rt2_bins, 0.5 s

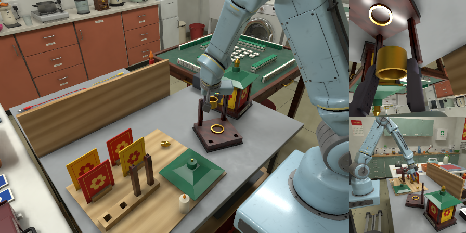R 492 -19 201, 29 -24 -93, 65 76 1, 38. Base. Camera 32 543 665, 60 -53 -60, -67 -74 -2

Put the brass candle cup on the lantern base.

0 127 93 57 128 128 87 154 128 128 128
